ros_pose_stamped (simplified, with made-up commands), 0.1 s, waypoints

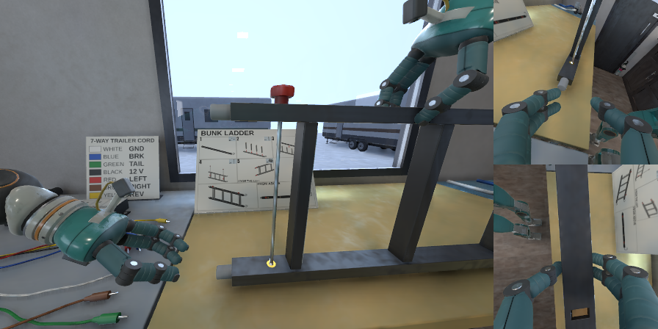R 476 -257 311, 10 27 -96, 99 8 12, 36, tips 0 -25 145, 12 28 146, -12 27 147. L 416 116 86, 8 -86 -50, -93 -24 27, 44, tips 0 31 145, 12 -30 147, -12 -30 146. Base. Head 0 14. Camera 202 0 295, 97 0 -24, 0 -100 0
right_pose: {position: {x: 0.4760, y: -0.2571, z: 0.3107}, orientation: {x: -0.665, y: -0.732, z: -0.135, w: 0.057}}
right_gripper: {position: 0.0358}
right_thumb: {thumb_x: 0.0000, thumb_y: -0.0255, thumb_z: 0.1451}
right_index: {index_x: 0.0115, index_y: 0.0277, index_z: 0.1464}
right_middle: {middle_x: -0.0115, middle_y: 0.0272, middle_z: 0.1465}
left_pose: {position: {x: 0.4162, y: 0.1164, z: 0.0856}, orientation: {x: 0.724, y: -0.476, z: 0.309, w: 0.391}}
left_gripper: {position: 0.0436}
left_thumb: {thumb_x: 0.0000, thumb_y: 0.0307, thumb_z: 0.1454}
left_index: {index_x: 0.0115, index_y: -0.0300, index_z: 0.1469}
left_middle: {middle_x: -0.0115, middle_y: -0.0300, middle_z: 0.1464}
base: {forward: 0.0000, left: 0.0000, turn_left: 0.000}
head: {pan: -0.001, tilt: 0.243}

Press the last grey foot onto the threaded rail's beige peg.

right_pose: {position: {x: 0.4744, y: -0.2545, z: 0.3088}, orientation: {x: -0.665, y: -0.733, z: -0.136, w: 0.053}}
right_gripper: {position: 0.0216}
right_thumb: {thumb_x: 0.0000, thumb_y: 0.0082, thumb_z: 0.1292}
right_index: {index_x: 0.0115, index_y: 0.0013, index_z: 0.1370}
right_middle: {middle_x: -0.0115, middle_y: 0.0008, middle_z: 0.1370}
left_pose: {position: {x: 0.3821, y: 0.1291, z: 0.1224}, orientation: {x: 0.720, y: -0.481, z: 0.313, w: 0.390}}
left_gripper: {position: 0.0438}
left_thumb: {thumb_x: 0.0000, thumb_y: 0.0300, thumb_z: 0.1451}
left_index: {index_x: 0.0115, index_y: -0.0302, index_z: 0.1468}
left_middle: {middle_x: -0.0115, middle_y: -0.0301, middle_z: 0.1464}
head: {pan: -0.002, tilt: 0.246}
